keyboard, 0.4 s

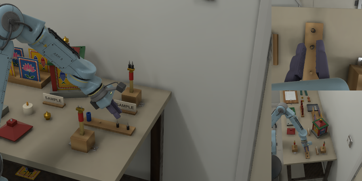R -75 840 1236, 59 80 -9, -13 -2 -99, 20. Camera 917, -1 52 86, 100 1 0

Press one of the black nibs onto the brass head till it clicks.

> f6 q3 l3
